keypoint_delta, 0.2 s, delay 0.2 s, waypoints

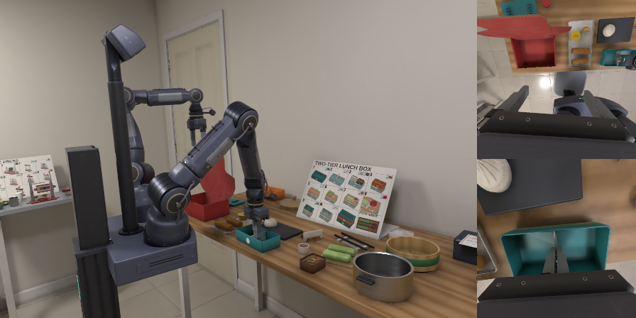R 48 521 1281, 0 100 0, 56 0 -83, 2. L -198 172 1557, 0 100 0, 50 0 -86, 110. Base. Camera 559, -1 16 99, 100 5 0

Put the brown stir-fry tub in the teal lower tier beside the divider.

R500501501493499510507499488 L500500500501501501501501501
